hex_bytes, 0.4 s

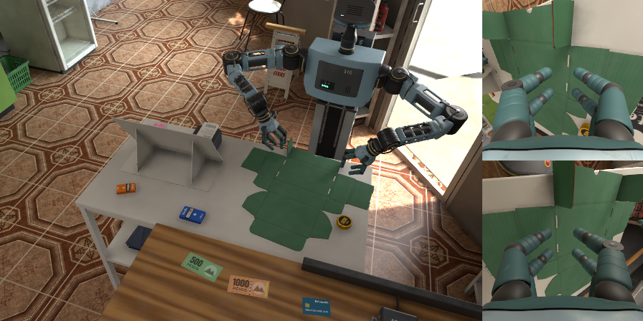R 184 1073 1250, 46 86 -20, 78 -50 -37, 30, tips 18 -23 131, 19 23 131, -19 23 131, -19 -23 131. L 467 1072 1116, -45 86 22, 79 50 -36, 30, tips 19 24 131, 19 -23 131, -19 -23 131, -19 23 131. Base. Camera 2022, 1 68 73, 100 -2 0

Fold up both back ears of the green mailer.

4406C78048047F980FBB080080080080080080080080080080080080043E9407F980080080CB90800800800800800800800800800800800800800800800
